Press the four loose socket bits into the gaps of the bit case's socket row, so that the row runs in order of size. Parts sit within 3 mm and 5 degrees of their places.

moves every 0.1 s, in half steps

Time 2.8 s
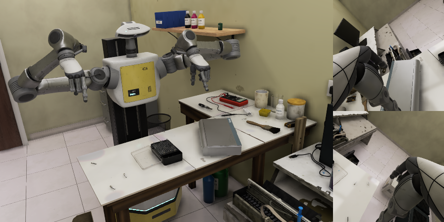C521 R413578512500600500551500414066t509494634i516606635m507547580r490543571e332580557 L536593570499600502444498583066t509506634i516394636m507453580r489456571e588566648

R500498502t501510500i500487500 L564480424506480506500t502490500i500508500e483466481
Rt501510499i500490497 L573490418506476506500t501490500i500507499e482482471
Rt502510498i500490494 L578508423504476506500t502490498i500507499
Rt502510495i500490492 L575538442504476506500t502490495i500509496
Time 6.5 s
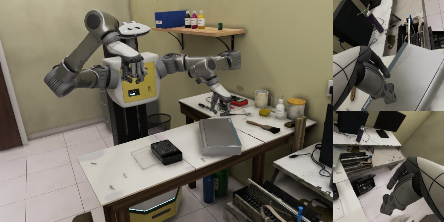C521 R471564487499600501589501454005t517535623i518566624m507547580r489543572e388568531 L556626560483598510415480548005t517464622i519434624m507453580r489456572e589579645

R551544481498486498500
R521526491
R506510498498498498500
hold
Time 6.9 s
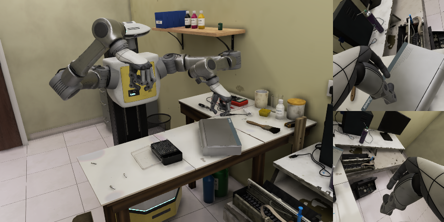C521 R476569485499600500591500458005t517535623i518566624m507547580r489543572e393571530 L556626560483598509415480548005t517464622i519434624m507453580r489456572e589579645

R498500502
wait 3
R498498502
hold
hold
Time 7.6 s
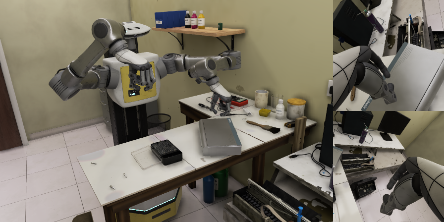C521 R476569485500600500591500458005t517535623i518566624m507547580r489543572e393571530 L556626560483598510415480548005t517464622i519434624m507453580r489456572e589579645

hold
B500498496
B500492484
B500485466
B500477449
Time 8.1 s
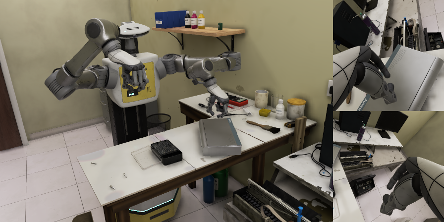C521 R466568483499600500589501454005t517535623i518566624m507547580r489543572e384571530 L549627554483598510417480552005t517464622i519434624m507453580r489456572e585579637

B499472438
B499468432
B499468432
B499471436
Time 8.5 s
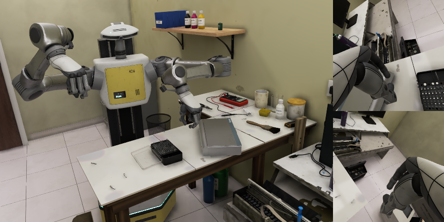C521 R417569475500600500578500438005t517535623i518566624m507547580r489543572e347571538 L512626529486598513428480567005t517464622i519434624m507453580r489456572e564579604

B499476447
B499483461
B500491480
hold
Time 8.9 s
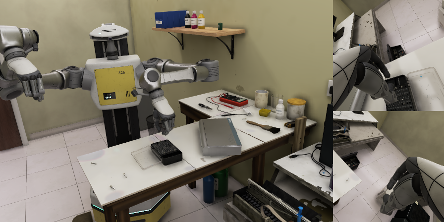C521 R387569475500600500571500429005t517535623i518566624m507547580r489543572e325571546 L488626518488598515436481575005t517464622i519434624m507453580r489456572e549579587

hold
hold
hold
R496498502 L468498502498512498500
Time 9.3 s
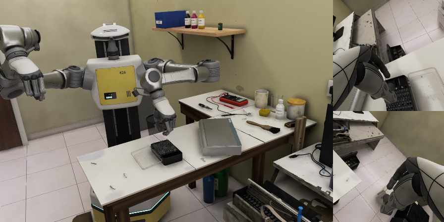C521 R388569475500600500571500429005t517535623i518566624m507547580r489543572e325571546 L489626518487598515436480574005t517464622i519434624m507453580r489456572e549579587

L436502504496524498500
L402508504494536496500
L380512505494544494500
L368518506492550496500e435514448
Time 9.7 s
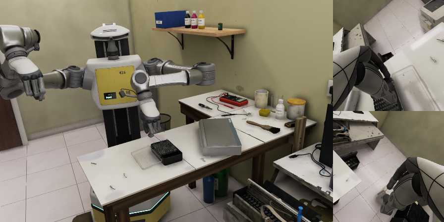C521 R389569475500600500571500429005t517535623i518566624m507547580r489543572e325571546 L471628518494599514455485588005t517464622i519434624m507453580r489456572e541581579

L366520506492550498500
L370524506490550499500
L370528506490552501500
L374534505490552501500
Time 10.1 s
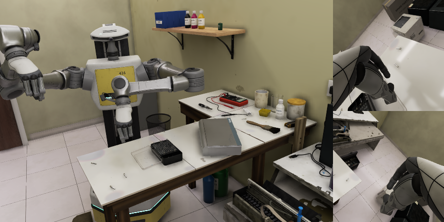C521 R388569475500600500571500429005t517535623i518566624m507547580r489543572e326571546 L444633519500600509489491599005t517464622i519434624m507453580r489456572e527585569

L376540505490550503500e430534466
L380550507490550503500e432542472
L388558507490548505500e441548479
R502500504 L416558505492540504500e459548488
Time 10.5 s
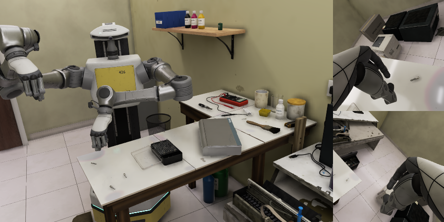C521 R388569475500600500571500429005t517535623i518566624m507547580r489543572e325571546 L419644520502600503525497597005t517464622i519434624m507453580r489456572e512593563

L448544503494528504500
L478524501496514504500
L494508502
hold
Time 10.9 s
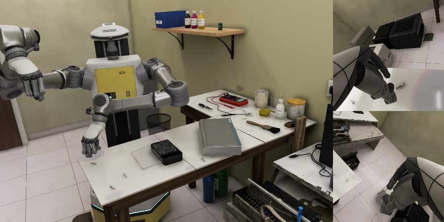C521 R388569475500600500571500429005t517535623i518566624m507547580r489543572e325571546 L412650520500600500537500593005t517464622i519434624m507453580r489456572e509598563

hold
L502498500500500500500
hold
L504508500500502500500
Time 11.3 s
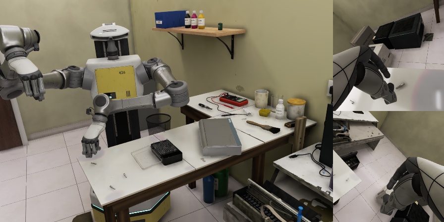C521 R388569475500600500571500429005t517535623i518566624m507547580r489543572e325571546 L412650520500600500537500593005t517464622i519434624m507453580r489456572e509598563

L508526500500504500500
L508540500500504500500
L506540500498504500500
L502532502
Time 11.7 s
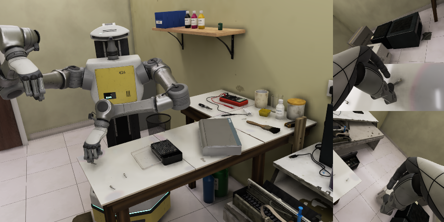C521 R388569475500600500571500429005t517535623i518566624m507547580r489543572e325571546 L413657519501600500540500592005t517464622i519434624m507453580r489456572e510603564

L502520502
L502512502500500502500
L502508502
L502506502
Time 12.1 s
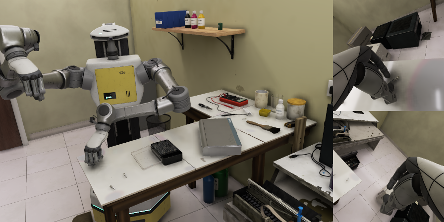C521 R388569475500600500571500429005t517535623i518566624m507547580r489543572e325571546 L413661519500600500540500592005t517464622i519434624m507453580r489456572e510605564

L500504502
L500504502
L500506504
L502506504
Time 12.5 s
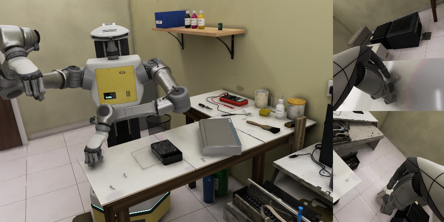C521 R388569475500600500571500429005t517535623i518566624m507547580r489543572e325571546 L413661519500600499540501592004t517464622i519434623m507453580r489456572e510606564

Li499500501
Li499500501
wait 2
L502504504t500497500i500502501
L502502504t501495500i501504501
hold
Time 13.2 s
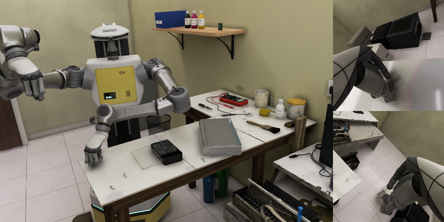C521 R388569475500600500571500429005t517535623i518566624m507547580r489543572e325571546 L413661519499600499540501592000t518461622i519437623m507453580r489456572e510606564

Lt501495500i500504500
Lt501495500i500504500
Li500504501
L502496502t500496500
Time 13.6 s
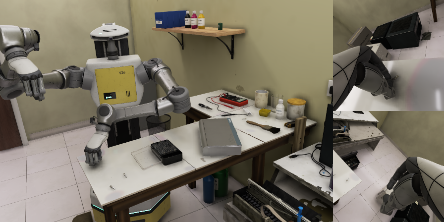C521 R388569475500600500571500429005t517535623i518566624m507547580r489543572e325571546 L413661519500600500540501592000t519456622i519441623m507453580r489456572e510606564

L502490502i500504501
L502484502i500502499r500500499e498484496
L500478502t501494498i501506497m500500497r500500497
L500474502
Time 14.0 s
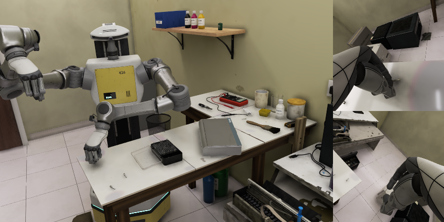C521 R388569475500600500571500429005t517535623i518566624m507547580r489543572e325571546 L413658519500600500540500592000t519455623i519442624m507453579r489456570e510603564

L502472504m500500496r500500497
L502468502t501495498i501504498m500500497r500500497
L500466502i501504498m500500497r500500497
L500476502t501495498i501505498m500500497r500500497
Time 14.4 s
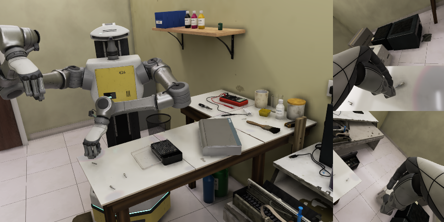C521 R388569475500600500571500429005t517535623i518566624m507547580r489543572e325571546 L413652519500600500540500592000t519454623i520442624m507453575r489456566e511600563

Lt501494498i501505497m500500497r500499497
Lt501494498m500500497r500499497
Lm500500497
L500496502500502500500r500499498
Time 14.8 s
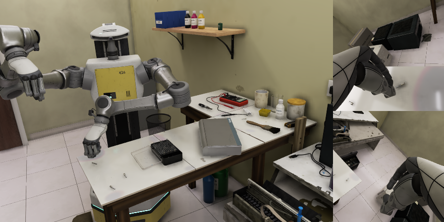C521 R388569475500600500571500429005t517535623i518566624m507547580r489543572e325571546 L413652519500600500540500592000t519454622i520442624m507453571r489455563e511599563

L500488502500508500500t500499498i500502498m500500501r500500501
L502478502500514500500t499506499i499496499m500499504r500501505
L504476500500522500500t498511500i499492500m500500504r501503508
L504482500500528500500i499492501r500501507
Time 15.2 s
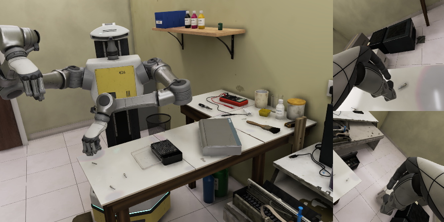C521 R388569475500600500571500429005t517535623i518566624m507547580r489543572e325571546 L413648519500600500551500586001t518461622i519437623m507452574r489457569e512596564

L502498500500526500500m500500502r500500504
L502510502500518500500m500500502
L502510502m500500502
L502504502m500500502
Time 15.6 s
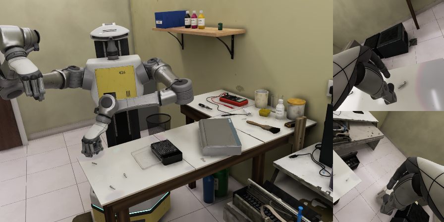C521 R388569475500600500571500429005t517535623i518566624m507547580r489543572e325571546 L413649519500600500560500580006t517465622i519433624m507453577r489456571e514596564

Lm500500502
Lm500500502
L502500504m500500502
L500516504500490500500e492514498
L500534506500478500500m500500502e488528499
